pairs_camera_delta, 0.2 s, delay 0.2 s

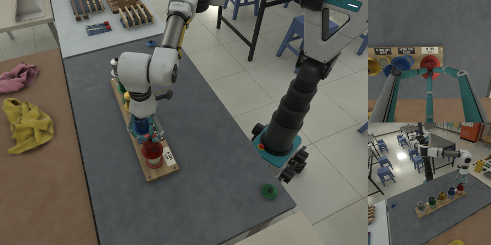R -116 48 836, 2 62 78, -13 78 -62, 19, tips 0 -14 199, 14 9 199, -14 8 200. Base. Camera 860, -2 -62 -78

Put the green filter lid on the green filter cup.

position x=+46 y=-7 z=-32 grip=+22 thumb thumb_x=+0 thumb_y=-13 thumb_z=+0 index index_x=+9 index_y=+5 index_z=+0 middle middle_x=-9 middle_y=+5 middle_z=+0 | base forward=+0 left=+0 turn_left=+0.0
